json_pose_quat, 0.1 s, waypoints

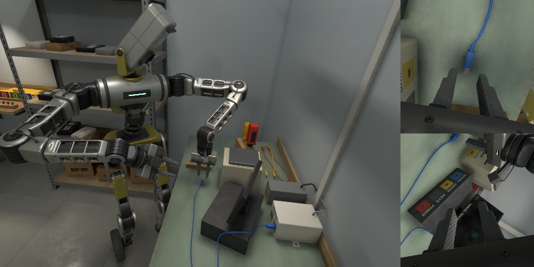R 441 18 211, 10 84 -54, -49 51 71, 33. L 345 214 51, 0 0 -100, -68 -73 0, 30. Base. Camera 1020 -239 697, -75 47 -47, 51 86 5
{"right": {"position": [0.441, 0.018, 0.211], "rotation": [0.162, -0.198, 0.855, 0.452], "gripper": 0.033}, "left": {"position": [0.345, 0.214, 0.051], "rotation": [0.001, -0.931, 0.364, 0.000], "gripper": 0.030}, "base": [0.000, 0.000, 0.000]}

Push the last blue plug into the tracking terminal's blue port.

{"right": {"position": [0.441, 0.019, 0.211], "rotation": [0.160, -0.198, 0.857, 0.448]}, "left": {"position": [0.345, 0.214, 0.036], "rotation": [0.005, -0.930, 0.369, 0.000]}}
